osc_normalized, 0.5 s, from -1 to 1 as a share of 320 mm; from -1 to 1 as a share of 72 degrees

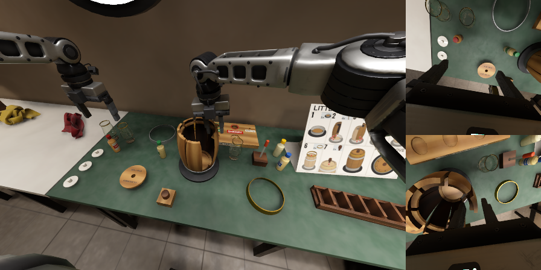R 486 28 229, 0 -19 -98, 0 -98 19, 36. L 470 451 253, 0 0 -100, 0 -100 0, 110. Base. Camera 121 13 547, 72 12 -69, 16 -99 0

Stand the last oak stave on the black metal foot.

[-0.048, -0.311, 0.093, -0.007, -0.002, -0.006, 0.34, 0.000, 0.000, 0.000, 0.000, 0.000, 0.000, -1.00, 0.000, 0.000, 0.000]
